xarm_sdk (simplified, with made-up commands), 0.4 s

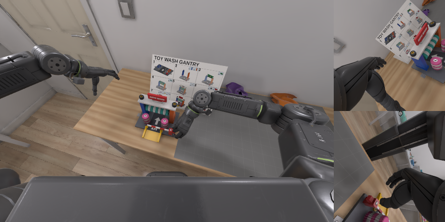R 346 -49 111, 14 42 -90, -96 29 -1, 35, tips 13 15 105, 20 63 105, 5 63 105, -8 34 55, -18 33 50. L 503 279 253, 0 0 -100, -82 57 0, 81, tips 12 23 95, 18 -102 96, 3 -103 97, -11 -103 94, -24 -97 79. Base. Head 0 56. Camera 125 2 622, 55 0 -83, 1 -100 0
right.set_servo_cartesian([346.2, -49.3, 110.6, -179.1, 26.3, -106.3])
right.set_gripper_position(373)
right.move_thumb(12.9, 15.4, 104.9)
right.move_index(19.6, 63.2, 105.3)
right.move_middle(5.4, 63.4, 105.2)
right.move_ring(-8.5, 34.2, 55.2)
right.move_little(-18.0, 32.7, 50.0)
left.set_servo_cartesian([502.6, 278.9, 253.3, 179.9, -0.1, -125.0])
left.set_gripper_position(850)
left.move_thumb(12.3, 23.5, 95.5)
left.move_index(17.6, -102.4, 95.9)
left.move_middle(3.1, -102.6, 97.3)
left.move_ring(-10.8, -103.1, 94.3)
left.move_little(-23.7, -96.9, 78.9)
base.move(0.0, 0.0, 0.0)
head.move(0.3, 56.4)

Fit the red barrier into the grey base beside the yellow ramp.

right.set_servo_cartesian([298.6, -88.9, 182.8, -179.5, 26.2, -106.3])
right.set_gripper_position(372)
right.move_thumb(12.8, 15.5, 104.9)
right.move_middle(5.4, 63.5, 105.2)
right.move_ring(-8.5, 33.4, 55.1)
right.move_little(-17.8, 32.4, 50.3)
left.set_servo_cartesian([502.3, 278.5, 253.6, 179.8, 0.0, -125.0])
left.move_thumb(12.3, 23.6, 95.5)
left.move_index(17.6, -102.5, 95.7)
left.move_middle(3.1, -102.7, 97.2)
left.move_ring(-10.8, -103.1, 94.2)
left.move_little(-24.4, -99.0, 76.7)
base.move(0.3, 0.1, 0.0)
